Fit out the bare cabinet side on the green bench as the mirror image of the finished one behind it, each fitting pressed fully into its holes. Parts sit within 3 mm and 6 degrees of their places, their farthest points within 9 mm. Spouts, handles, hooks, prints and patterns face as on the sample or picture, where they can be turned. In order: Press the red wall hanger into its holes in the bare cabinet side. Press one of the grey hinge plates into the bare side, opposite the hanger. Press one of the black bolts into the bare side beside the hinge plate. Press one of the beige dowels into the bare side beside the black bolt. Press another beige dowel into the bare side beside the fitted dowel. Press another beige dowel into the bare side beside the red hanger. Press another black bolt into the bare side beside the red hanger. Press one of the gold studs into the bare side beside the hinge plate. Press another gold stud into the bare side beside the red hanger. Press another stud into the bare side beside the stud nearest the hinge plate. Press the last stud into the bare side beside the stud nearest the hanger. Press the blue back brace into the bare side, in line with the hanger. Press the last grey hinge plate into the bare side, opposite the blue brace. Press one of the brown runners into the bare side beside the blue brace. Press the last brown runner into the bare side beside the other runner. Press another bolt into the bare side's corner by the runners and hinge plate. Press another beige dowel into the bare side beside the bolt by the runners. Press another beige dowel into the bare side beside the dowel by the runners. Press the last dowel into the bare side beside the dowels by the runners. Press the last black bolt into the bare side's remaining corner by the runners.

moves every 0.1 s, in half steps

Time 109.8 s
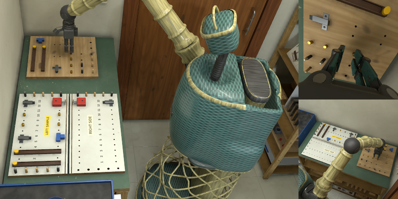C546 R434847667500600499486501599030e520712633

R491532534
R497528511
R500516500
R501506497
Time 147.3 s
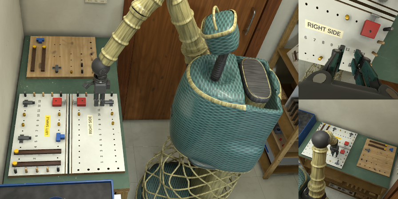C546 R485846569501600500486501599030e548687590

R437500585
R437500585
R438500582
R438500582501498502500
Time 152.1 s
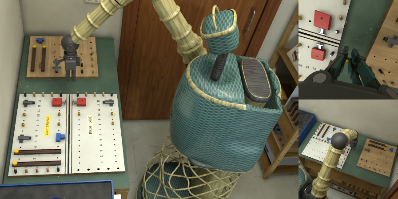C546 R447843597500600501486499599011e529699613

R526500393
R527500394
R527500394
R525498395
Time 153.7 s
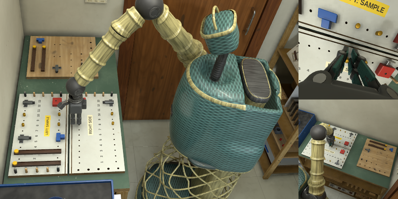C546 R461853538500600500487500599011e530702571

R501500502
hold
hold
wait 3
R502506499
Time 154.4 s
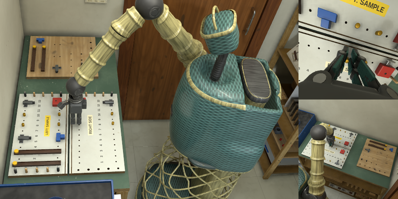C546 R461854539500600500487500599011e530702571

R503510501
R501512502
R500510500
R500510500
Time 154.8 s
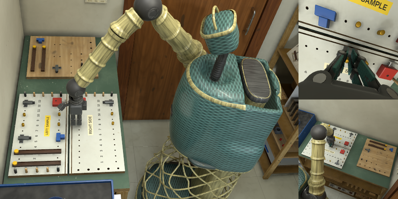C546 R461856539500600500487500599011e529704570

R500512500
hold
R500508500
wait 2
R500510500
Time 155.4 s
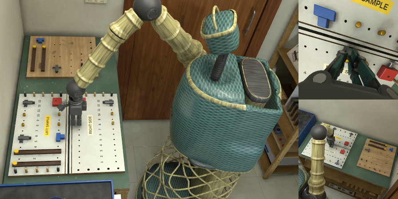C546 R461857539501600500487500599011e528704570

R500514500
hold
R502512499500500500513
hold
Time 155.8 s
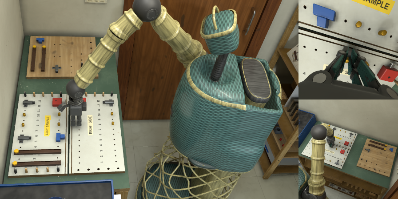C546 R461858539501600500487500599015e528705570

R500506500
hold
R500496500
R500488500
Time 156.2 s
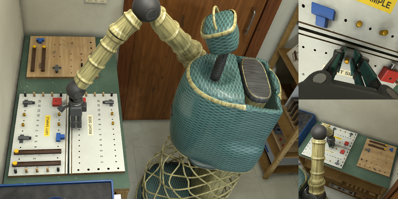C546 R461858539501600500487500599024e527705570

R500476500
R502474499
R502482499
R500490500
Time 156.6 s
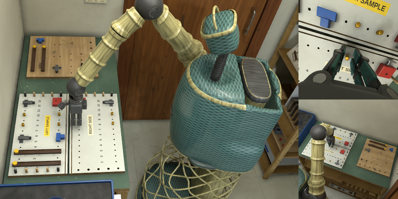C546 R461854539500600500487500599024e530703571

hold
R500498500
R500498500500500500476
R500500500
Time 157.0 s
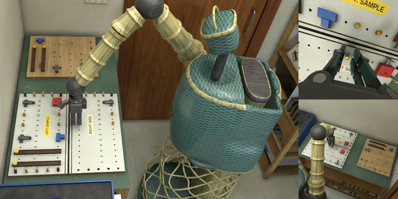C546 R461853539500600500487500599024e530702571

hold
hold
hold
R500508500
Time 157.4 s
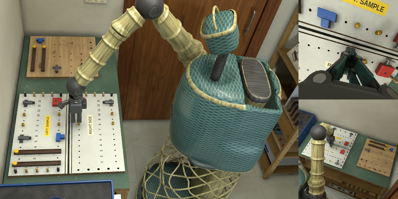C546 R461853539501600500487500599000e530702571

R500518500
R500520500
R500518500
R500524500
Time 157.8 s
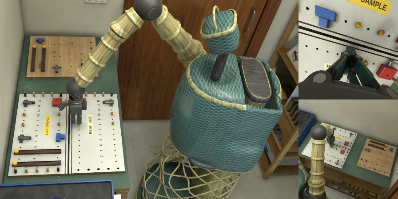C546 R461856539501600500487500599000e529704570

R500526500
R500526500
R499528498
R499530498
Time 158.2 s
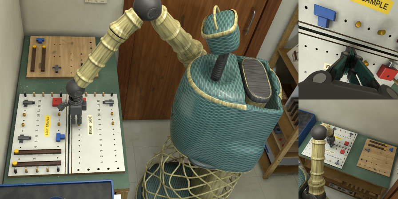C546 R461856539501600500487500599000e528704570

R499530498499500503500
hold
hold
R499512498
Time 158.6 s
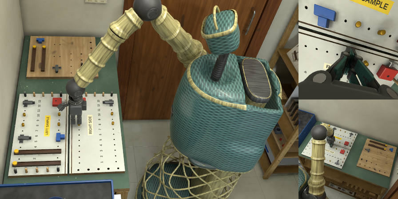C546 R461856539501600500487500599000e528704571

R500492500
R497464506499498503500
R493444517501494502500
R479450548500486500500
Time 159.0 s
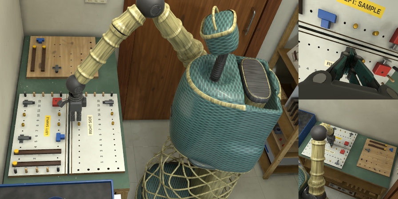C546 R461850540500600500484500599000e532700573

R463472577500478500540
R454490596500472500540
R454496598500470500540
R454498596500472500539
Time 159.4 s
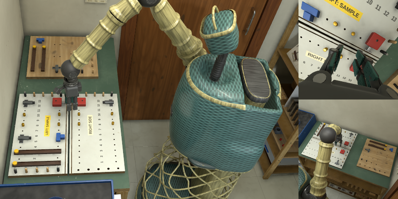C546 R451846559500600500465500594045e528700592

R454500596502472499500
R454500596502472499500
R454500596501472502500
R456500595501472502500
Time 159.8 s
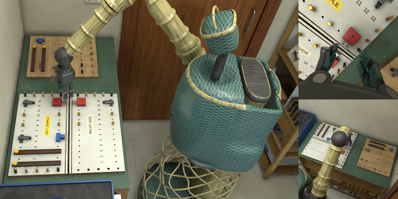C546 R441846581500600500446500584065e523704611

R456500595500472500500
R454500596500472500500
R455500597501472502500
R456500595501472502500
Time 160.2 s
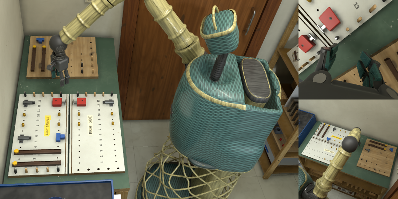C546 R431846602500600499429501570065e520711629

R456498595501472502500e490538578
R453500594501472502500e491540576
R454500596501472502500e492542568
R456500595502472499500e492544564
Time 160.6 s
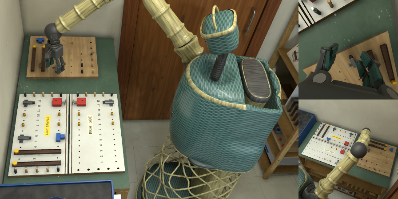C546 R421846623500600499415500553065e518719646

R456498595502472499500
R454500596501472502500
R455500593501472502500
R456500595501472502500
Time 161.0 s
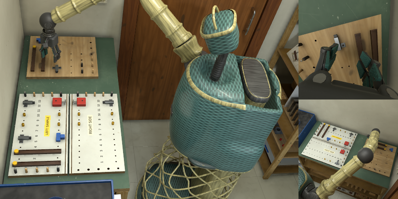C546 R411846644500600500406501534065e516730658

R454498596501470502500
R455498593501472502500
R455500593501472502500
R455500593500472500500
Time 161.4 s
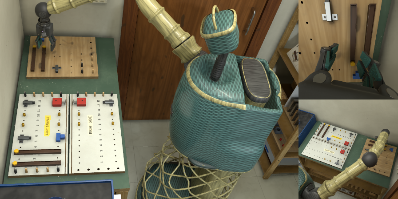C546 R401846665500600500401500512065e513742666

R455500593500472500500
R456504590501472502500
R461510583501474502500
R470520562501480502500
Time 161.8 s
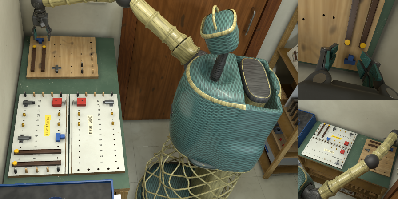C546 R392847685501600499400501491065e506757669

R479530541503488501500
R489530517503494501500
R496522502
R501512497501500502500
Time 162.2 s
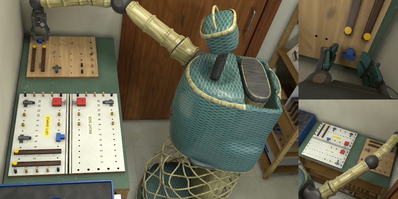C546 R389853691501600500401501485065e503765669

R501502497
hold
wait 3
R501498497
R500498496
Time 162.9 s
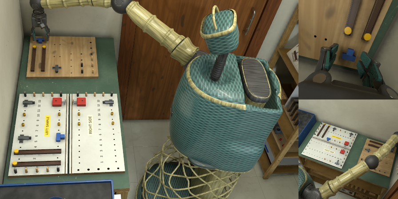C546 R389854691500600500401500485065e503765669

hold
R501498497
hold
hold
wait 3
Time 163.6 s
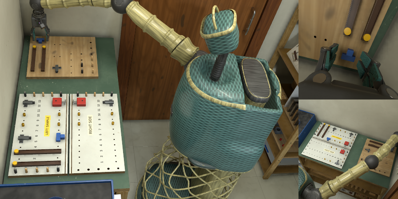C546 R389854691500600500401500485065e503765669

R496506500
R491514500
R493522499
R498522501
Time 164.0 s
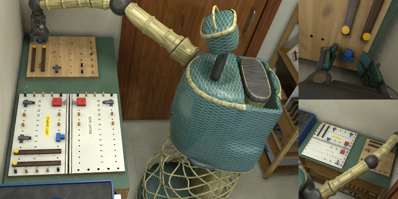C546 R387857691500600500401500485065e502768668

R502514499
R502504499
hold
R500500500500500500460
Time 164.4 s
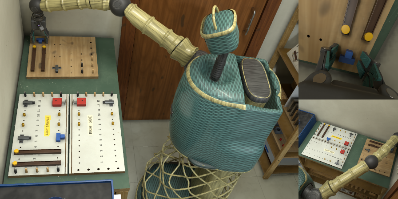C546 R387859691500600500401500485065e501769668

R500498500500500500460
R501498497500500500460
R501498497500500500460
R502500499500500500490
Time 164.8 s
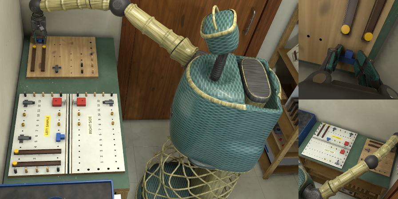C546 R387859691500600500401500485044e501769668

R502498499500500500490
R502498499500500500490
R499498498
hold
hold
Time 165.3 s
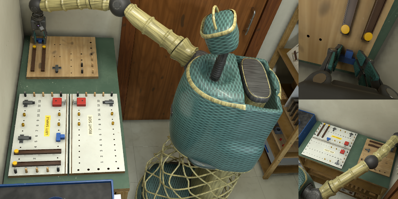C546 R387859691500600500401500485044e501769668

hold
R502486499
R502472499
R502454499
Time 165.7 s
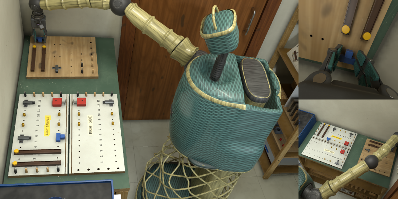C546 R387855691500600500401500485044e502767668

R504444491e512474505
R517444464500508500500
R531450435500518500500
R539466413500522500500
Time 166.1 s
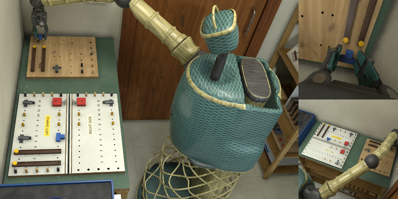C546 R392844682499600500400499494044e507756669

R542486402500524500500
R543500399499526498500
R544502401499528498500
R544498401499528498500
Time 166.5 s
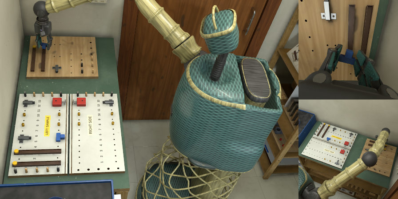C546 R401844660499600500401499514044e512741665

R543496399499526498500e515450469
R543498399500524500500e513452466
R544502401500526500500
R544500401499526498500
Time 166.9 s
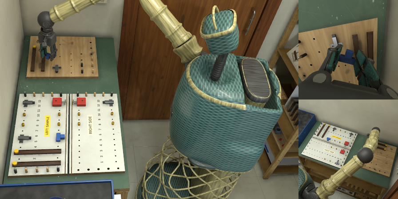C546 R411844638499600500406499533044e515729657

R543498399499526498500
R543498399499526498500
R544500401497526499500
R542498402498526501500
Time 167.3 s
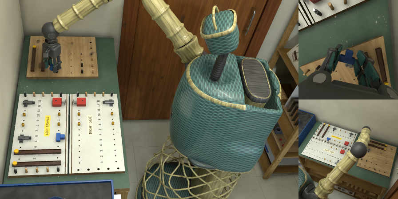C546 R421844617500600500414500551044e517719644

R544500401500526500500
R543498399499526498500e506466435
R543500399499524498500e506470435
R542500402500524500500e509470429
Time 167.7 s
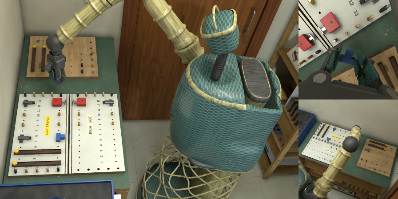C546 R430844595500600500426500567044e519711628

R545500403500526500500e511472424
R544498401499526498500e513474420
R543498399497526499500e515476419
R544500401498526501500e515480419
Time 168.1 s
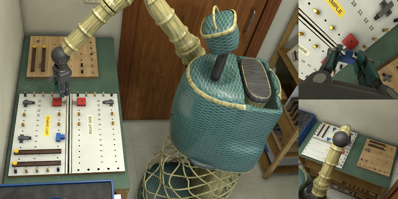C546 R440844573499600500441500581044e521705610

R544500401500526500500
R544500401499526498500
R544500401499526498500
R542500402500524500500
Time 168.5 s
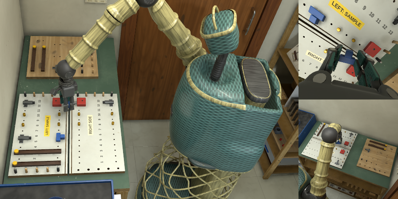C546 R449844551500600501458499591044e526701591

R543500404500524500500
R544500401498526501500
R542500402497526499500
R542508406499524498500e516504441
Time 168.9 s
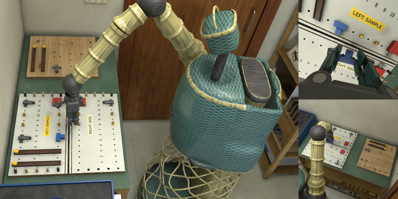C546 R459844530500600500477500597044e532700572

R537518418500522500500e498512471
R526534443498516501500e475520500
R512544468497508499500e462526514
R505540488e467524511
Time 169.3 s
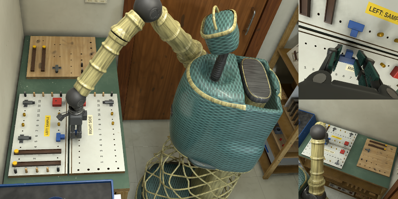C546 R464852519500600500487500599044e529704568

R501528497e480516502
R502512499e493506499
Re499500498
hold
hold
